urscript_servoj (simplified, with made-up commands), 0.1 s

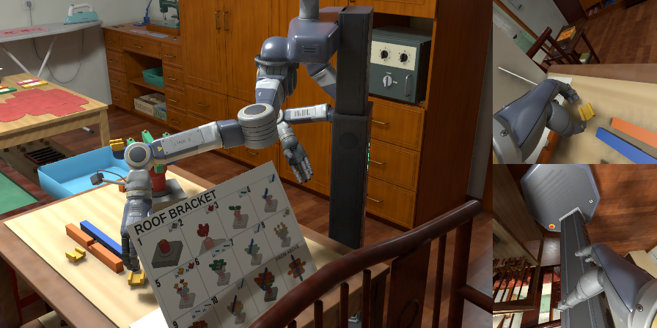R joints -3 -34 9 112 39 -115 77, 85 -81 763, -42 90 -13, -31 -27 -91, 96, tips 15 -12 123, 21 106 124, 4 106 125, -13 107 122, -28 104 102. L joints 92 82 -97 58 48 -74 86, 286 766 880, -1 1 -100, 33 -94 -1, 45, tips 15 -16 125, 24 -77 126, 7 -76 125, -10 -40 66, -21 -39 59. Torso joints 560. Base. Camera -324 1762 1606, 28 -87 -40, -95 -30 -3
right: servoj([-0.0551, -0.5947, 0.1536, 1.9467, 0.6770, -1.9987, 1.3387])
right: rq_move(0)
right: set_thumb([0.015, -0.012, 0.123])
right: set_index([0.021, 0.106, 0.124])
right: set_middle([0.004, 0.106, 0.125])
right: set_ring([-0.013, 0.107, 0.122])
right: set_little([-0.028, 0.104, 0.102])
left: servoj([1.6031, 1.4279, -1.6989, 1.0182, 0.8422, -1.2844, 1.4966])
left: rq_move(134)
left: set_thumb([0.015, -0.016, 0.125])
left: set_index([0.024, -0.077, 0.126])
left: set_middle([0.007, -0.076, 0.125])
left: set_ring([-0.010, -0.040, 0.066])
left: set_little([-0.021, -0.039, 0.059])
set_torso([0.560])
set_base([0.000, 0.000, 0.0000])

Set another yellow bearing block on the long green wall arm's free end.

left: servoj([1.5874, 1.4110, -1.7028, 0.9790, 0.8264, -1.2705, 1.5087])
left: set_index([0.024, -0.078, 0.126])
set_base([0.000, 0.000, -0.0004])
